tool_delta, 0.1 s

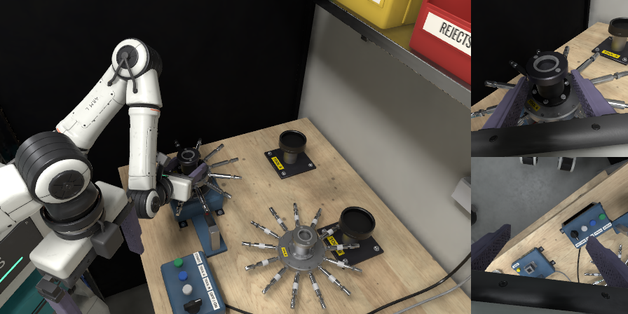R -191 537 272, 0 100 0, 38 0 92, 128. L -125 715 706, 27 42 86, 96 0 -30, 72. Camera 862, 0 70 72, 100 -1 0

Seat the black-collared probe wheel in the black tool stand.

R500500500 L500500501500500500460
